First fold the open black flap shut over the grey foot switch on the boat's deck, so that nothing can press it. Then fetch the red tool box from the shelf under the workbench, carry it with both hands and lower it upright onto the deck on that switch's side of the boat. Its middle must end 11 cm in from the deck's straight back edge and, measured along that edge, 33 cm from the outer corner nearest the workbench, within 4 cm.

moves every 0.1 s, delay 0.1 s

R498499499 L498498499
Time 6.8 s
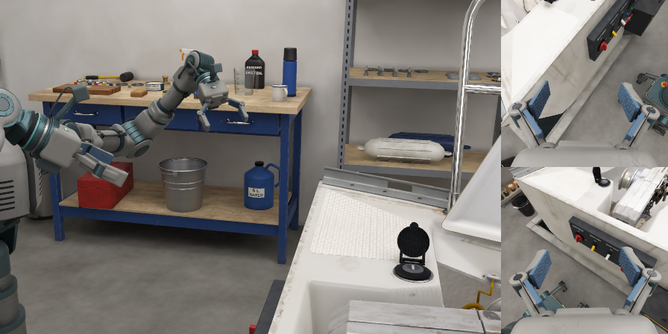C517 R444573495577552537541504409096e384599419 L486585634538564433409514462096e412607684

B505500500
B517500500
R501499499 L501499499 B532501500
B545501500
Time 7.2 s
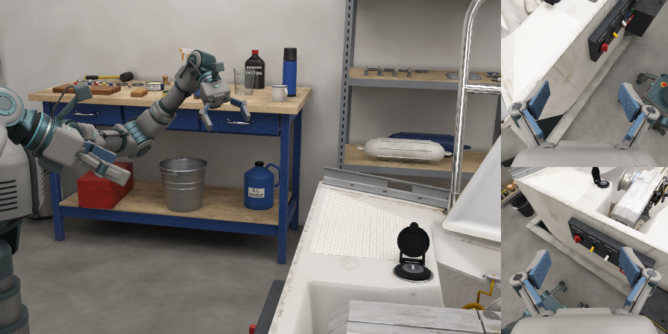C517 R447573494577552537541504409096e387599418 L489584633538564433409514462096e415607683

B553501500
B555501500
B551501500
B541501500
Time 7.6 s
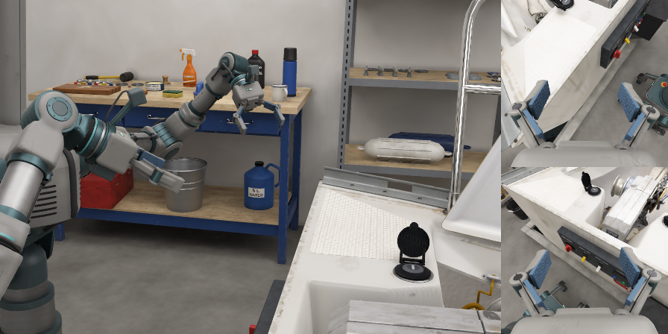C517 R471574487577552537541504409096e407599412 L513585627537564433409514462096e436606677

B527501500
B512500500
hold
hold
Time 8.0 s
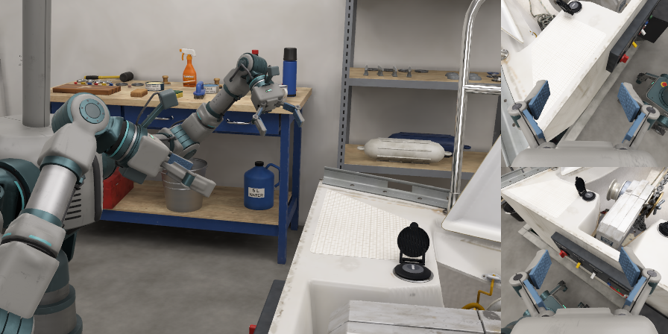C517 R480574485577553537541504409096e420598408 L522585624537564433409513462096e448607674

hold
hold
hold
hold
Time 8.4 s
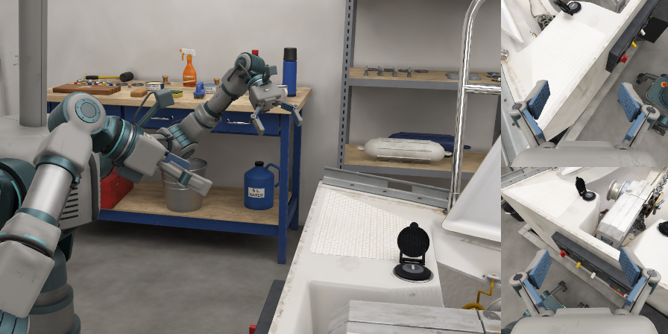C517 R479573484577552537541504409096e419598408 L522585624538564433409514462096e448607674

hold
hold
hold
hold
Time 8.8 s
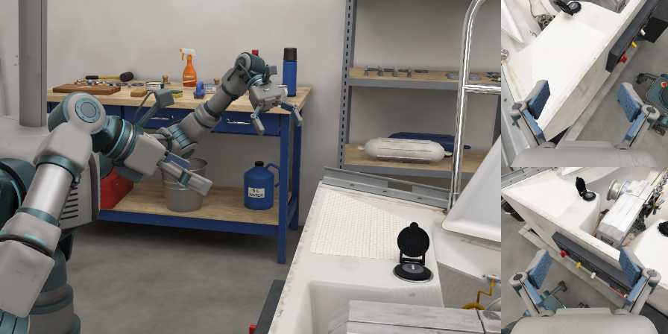C517 R479573485577552537541504409096e419598408 L522585624538564433409514462096e448607674

L499497500
L501496501499499499500
L505494503498499498500e504501498
L508491504497498497500e506503497
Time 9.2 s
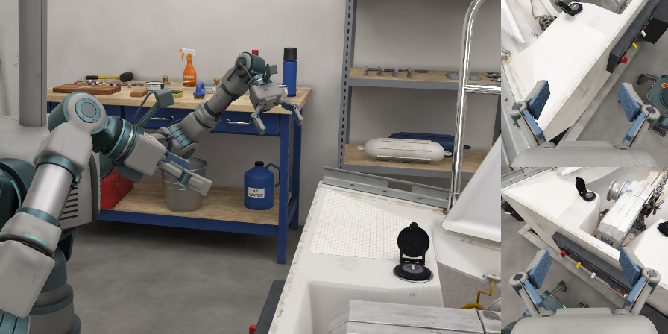C517 R479573485577552537541504409096e419598408 L522584624539563433409514461096e448606674

L511489506496497496500e507503496
L514490507496496496500e509503495
L518491507495495497500e512504493
L523496505494494500500e515506491
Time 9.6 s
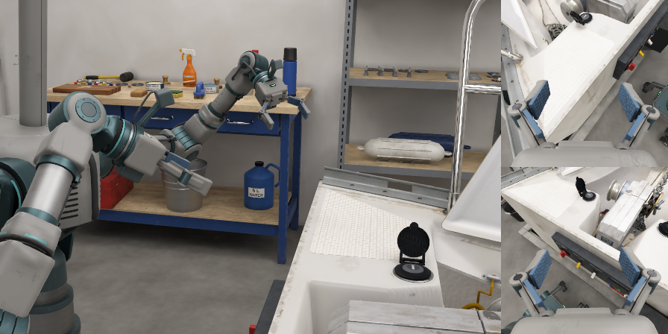C517 R479573485577552537541504409096e419598408 L528581627545557431412516456096e451608672

L528504502493493503500e519508488
L533514496493491508500e523510484
L537524487493490513500e526511480
L538531477494490516500e529509477
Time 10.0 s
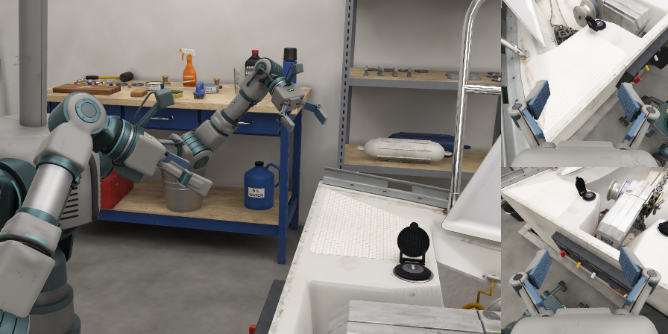C517 R479573485577552537541504409096e419598408 L542585627547554431416503445096e459611667

L538535468497490518500e531507474
L537534462499490519500e533503471
L534531457502490518500e534498469
L531526455505490516500e533493468
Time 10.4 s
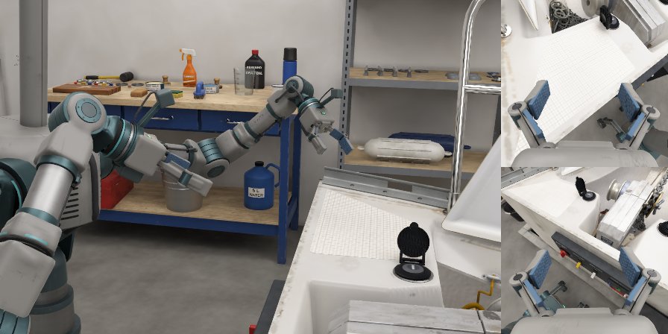C517 R479573485577552537541504409096e419598408 L559600613540564434427479435096e472613656

L527520454507489514500e532488467
L524514456509489511500e529484467
L521508460511489508500e526481468
L519503464511489506500e524479469
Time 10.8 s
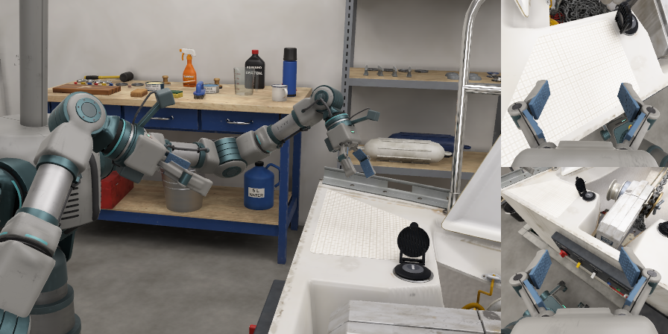C517 R479573485577552537541504409096e419598408 L571609594535578448442474422096e485608643

L517498470512489504500e520477471
L514494475512489501500e517477473
L512490481511490499500e513478476
L510489485510491498500e510480479
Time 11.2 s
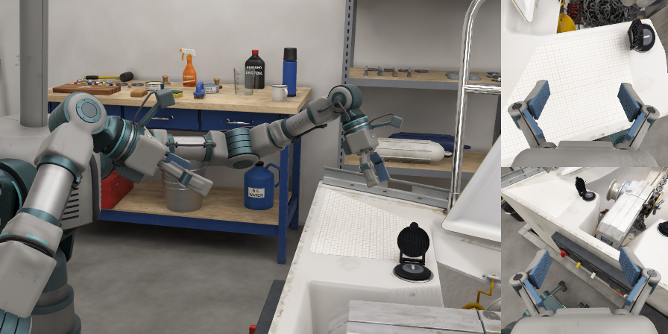C517 R479573484577552537541504409096e419598409 L579609582537587468456486411096e494599631

L508489489508492498500e508482482
L506490493507493498500e505486486
L503491496505495498500e504490489
L501494498503497498500e502496493
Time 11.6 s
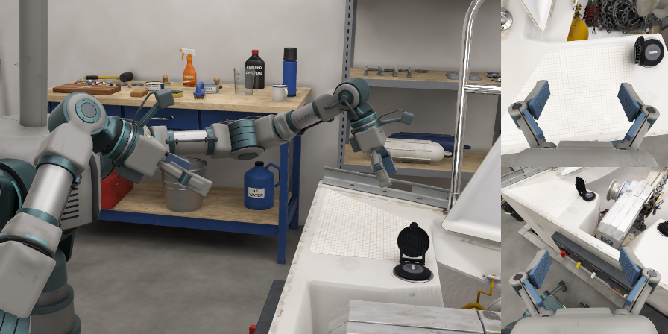C517 R479573484577552537541504409096e419598408 L583605578542589484466498406096e497591624

Le501498496
hold
hold
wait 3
L497497500
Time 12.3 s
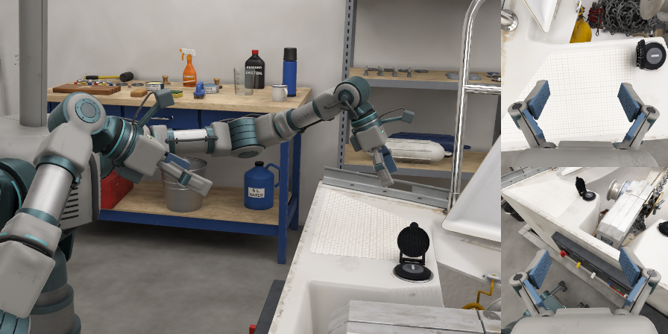C517 R479573484577552537541504409096e419598408 L583604577543589486468500405096e497589623

L497496500
hold
hold
hold
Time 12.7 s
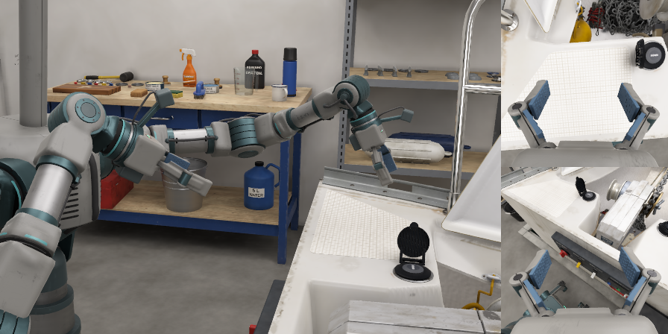C517 R479573484577552537541504409096e419598408 L583604578543589486468500405096e497589623

L503506490500500500460
L509515479500500500460
L514523469500500500460
L516526465500500499460
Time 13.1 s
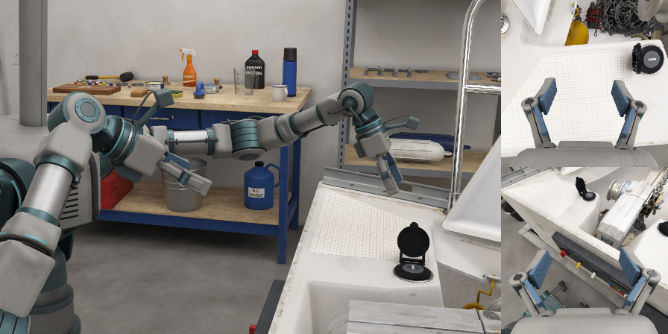C517 R479573485577552537541504409096e419598408 L586608572543589485468500405071e498590619

L514524467500500499460
L510518475499500499460
L505509487
L500502496
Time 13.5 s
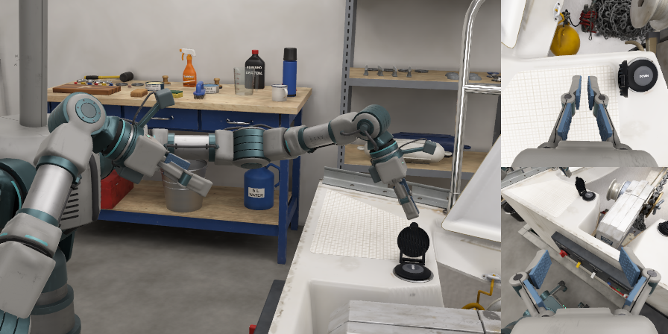C517 R479573484577552537541504409096e419598408 L591619559543589485468499405000e501592607

hold
hold
hold
hold
L496503489
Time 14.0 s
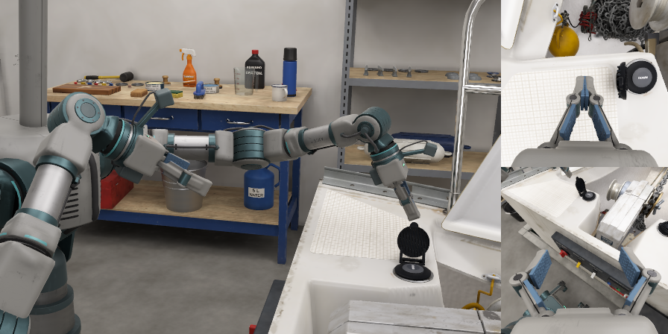C517 R479573484577552537541504409096e419598408 L592619559543589485468499405000e501592606

L493506477501500500500
L491508469
L490505467
L491500469
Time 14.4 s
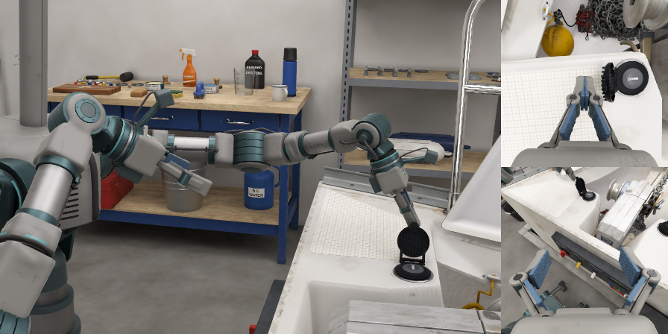C517 R479573484577552537541504409096e419598408 L590622551543589485468500405000e501593601

L492495471
L493495472
L492500472
L492506473
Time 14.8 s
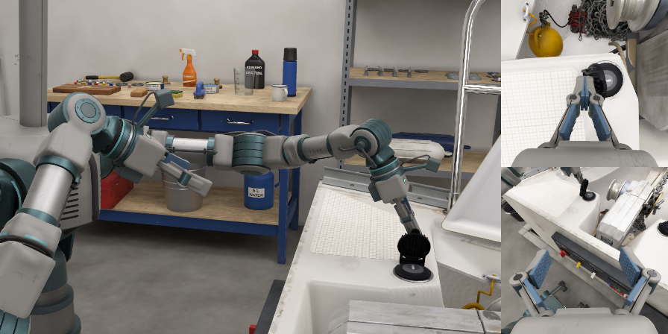C517 R479573484577552537541504409096e419598408 L587621537543589486468500405000e502592593

L494510476
L495514482
L496517488
L497518493
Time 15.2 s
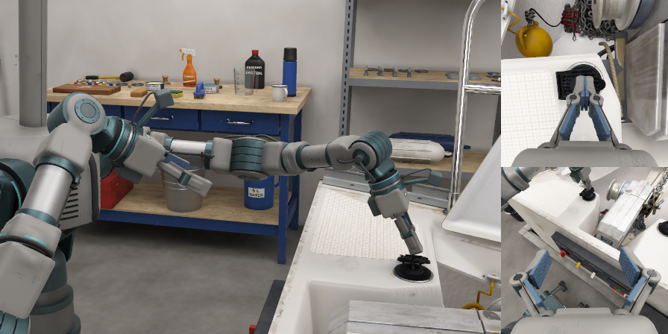C517 R479573484577552537541504409096e419598408 L584626527543589486468500405000e501593586

L497516494
L497511496
R501500500 L497509497
R502505497499500502500 L494498498500500502500
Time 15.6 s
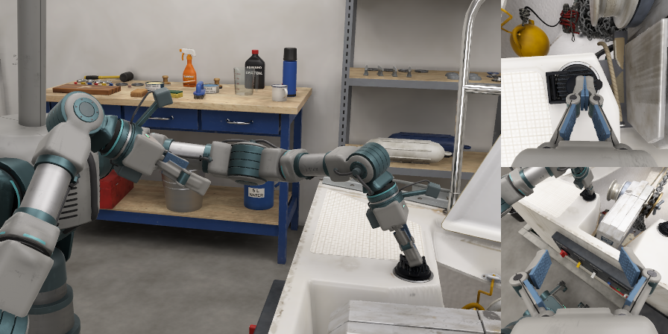C517 R479573485577552537541504409096e419598409 L584630525544589486468501405000e501596584

R503511494498501504500 L490485500
R502516492497501506500 L484468504
R502519491496502507500 L478458508499501500500
R502523490496502509500 L468465514499504499500
